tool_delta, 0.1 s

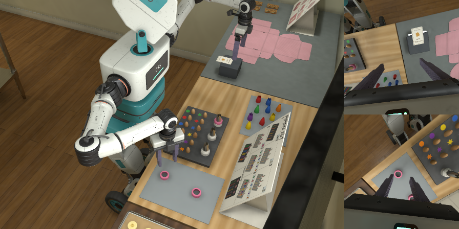R 1 1121 828, 1 100 0, 93 -1 37, 57. L 375 990 1460, 0 100 0, 44 0 90, 128. Base. Camera 1223, 1 71 70, 100 -2 0

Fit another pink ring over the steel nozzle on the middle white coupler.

R493488522501500499500 L500500500500500500500 B500500500
